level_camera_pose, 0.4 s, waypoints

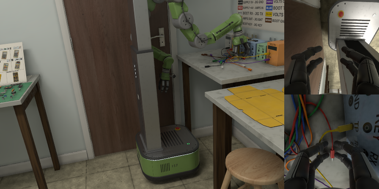R 656 435 1742, 20 98 1, 98 -20 2, 13, tips 19 -15 146, 18 14 146, -18 15 146, -18 -15 146. L 96 705 1959, -24 97 -5, 19 0 -98, 50, tips 18 33 146, 18 -33 146, -18 -33 146, -18 33 146. Base. Camera 1305, -4 35 94, 99 10 0
R664609685520598501598480502013t500500500i500500500m500500500r500500500 L524676740476597495519500402050t500500500i500500500m500500500r500500500 B500500500

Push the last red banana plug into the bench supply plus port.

R662610685502600500600498499018t500498501i500503501m500503501r500497501 Li500500501m500500501r500500501
